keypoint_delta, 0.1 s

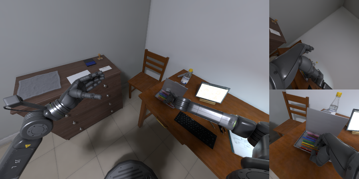R 266 566 429, -36 88 31, 64 0 77, 5, tips 18 32 107, 18 62 108, 7 43 74, -10 40 66, -22 39 60. L -124 242 249, 98 -15 16, 18 9 -98, 96, tips 15 12 123, 21 -106 124, 4 -106 125, -13 -107 122, -28 -104 102. Camera 592, 3 73 68, 100 -4 0

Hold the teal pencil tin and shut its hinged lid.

R506468501491501488513501514t498486501i498513500m500500500r500500500l500500500 L500500500500500500500500500
